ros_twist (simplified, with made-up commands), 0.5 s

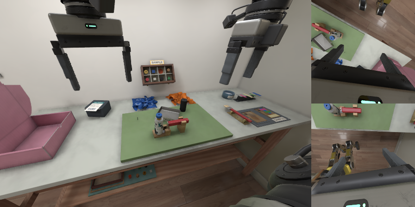R 259 -387 1186, 0 0 -100, 0 -100 0, 110. L 400 -56 1187, 0 0 -100, 0 100 0, 110. Base. Camera 119 -44 1270, 75 -42 -51, -49 -87 0

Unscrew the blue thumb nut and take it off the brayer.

right_twist: {linear: {x: 0.000, y: 0.000, z: 0.000}, angular: {x: 0.00, y: 0.00, z: 0.00}}
right_gripper: {position: 0.110}
left_twist: {linear: {x: 0.000, y: 0.000, z: 0.000}, angular: {x: 0.00, y: 0.00, z: 0.00}}
left_gripper: {position: 0.110}
cmd_vel: {linear: {x: 0.042, y: 0.000}, angular: {z: -0.107}}
